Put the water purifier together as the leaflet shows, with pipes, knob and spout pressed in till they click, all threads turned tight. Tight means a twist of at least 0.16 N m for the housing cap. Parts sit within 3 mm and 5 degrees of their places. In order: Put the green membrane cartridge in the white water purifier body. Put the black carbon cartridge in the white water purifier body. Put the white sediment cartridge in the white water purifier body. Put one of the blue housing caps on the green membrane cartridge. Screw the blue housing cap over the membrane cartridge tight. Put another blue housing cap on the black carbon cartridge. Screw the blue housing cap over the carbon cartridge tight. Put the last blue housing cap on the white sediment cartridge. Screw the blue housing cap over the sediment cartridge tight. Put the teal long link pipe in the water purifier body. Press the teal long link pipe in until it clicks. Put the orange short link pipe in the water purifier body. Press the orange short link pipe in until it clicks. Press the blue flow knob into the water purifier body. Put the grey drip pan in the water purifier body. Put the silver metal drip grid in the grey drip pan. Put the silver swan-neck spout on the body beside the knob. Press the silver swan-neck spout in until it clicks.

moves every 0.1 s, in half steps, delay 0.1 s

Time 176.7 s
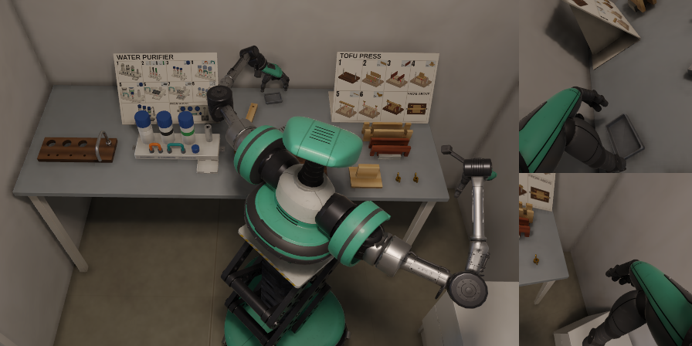C554 R669803463500600500572500570096t515488623i521606624m504606625r487607622l472604602e642793371 L520862634500600500402500483086t515504624i524403626m506403626r490460566l478461559e469805555

L495520503500498500500
L491542503500496500500
L493552502
L498546501
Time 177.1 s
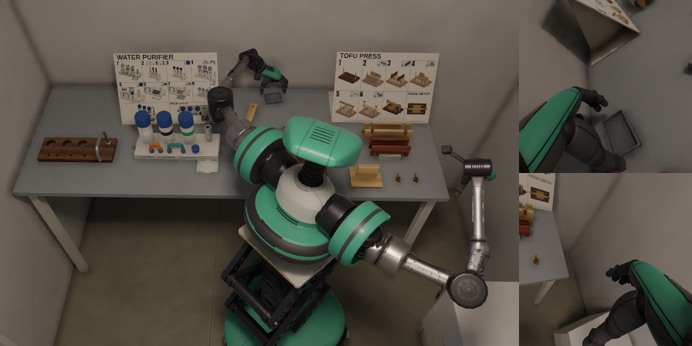C554 R669803463500600500572500570096t515488623i521606624m504606625r487607622l472604602e642793371 L519867634500600500402500481086t515504624i524403626m506403626r490460566l478461559e469806555

L500536500
L500528500
L500514500500500500500
hold
